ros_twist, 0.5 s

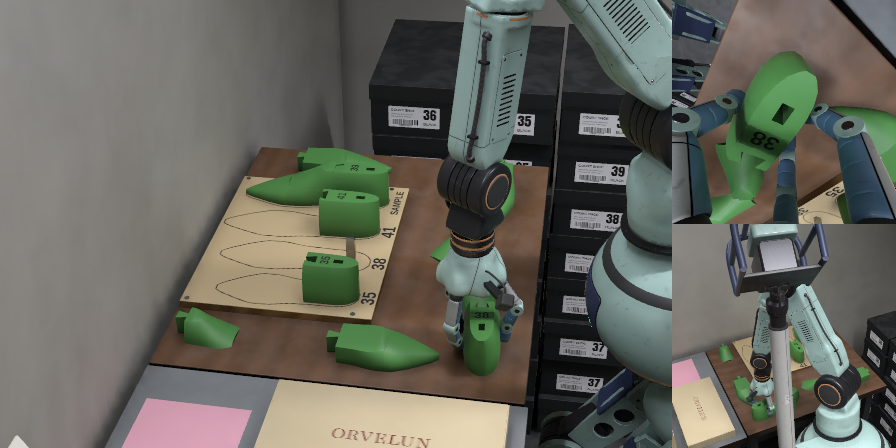R 229 157 834, 0 0 -100, 99 10 0, 43, tips 0 -48 147, 16 13 149, -16 14 150. Base. Camera 113 1403 1858, 20 -81 -56, -98 -21 -4

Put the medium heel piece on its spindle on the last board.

twist: {linear: {x: 0.097, y: -0.060, z: 0.119}, angular: {x: 0.00, y: -0.01, z: 0.62}}
gripper: {position: 0.029}
thumb: {thumb_x: 0.000, thumb_y: 0.000, thumb_z: 0.000}
index: {index_x: 0.000, index_y: 0.000, index_z: 0.000}
middle: {middle_x: 0.000, middle_y: 0.000, middle_z: 0.000}
cmd_vel: {linear: {x: 0.000, y: 0.000}, angular: {z: 0.000}}
